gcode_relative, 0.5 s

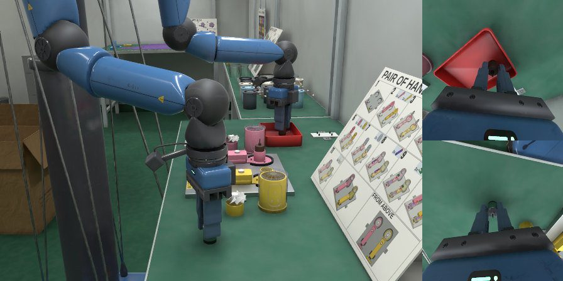R 455 -202 831, 0 0 -100, -79 61 0, 22. L 336 434 837, 0 0 -100, 23 97 0, 22. Base. Camera 796 -737 1201, -50 81 -31, 85 52 -2

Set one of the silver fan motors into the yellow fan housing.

T1 G91 G1 X0.0 Y0.0 Z0.0 A0.0 B0.0 C0.0 S12.0
T2 G91 G1 X-0.3 Y0.2 Z0.0 A0.0 B0.0 C0.0 S36.6
